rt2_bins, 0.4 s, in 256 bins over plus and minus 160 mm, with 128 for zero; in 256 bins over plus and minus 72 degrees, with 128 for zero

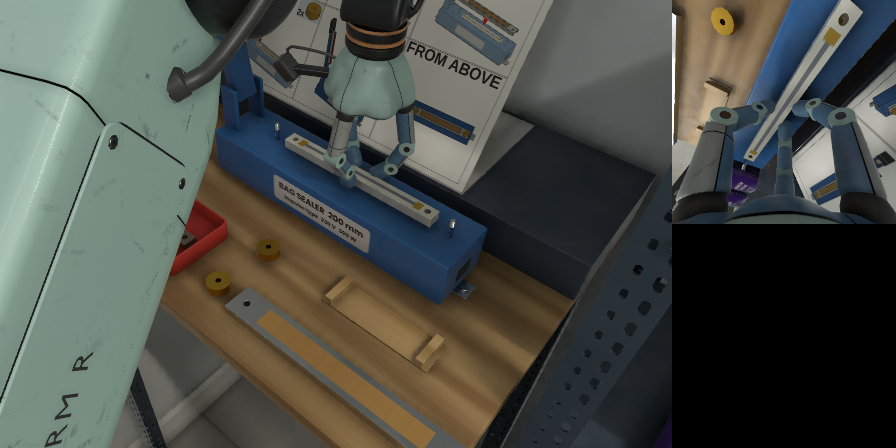R 575 -36 88, -4 1 -100, 91 -40 -4, 22, tips 0 -20 147, 16 10 146, -15 10 146. Base. Camera 48 -141 517, 70 17 -70, 28 -96 4

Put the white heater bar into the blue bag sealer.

0 128 128 125 128 128 128 241 128 128 128 128 128 128 128 128 128 128 128 128
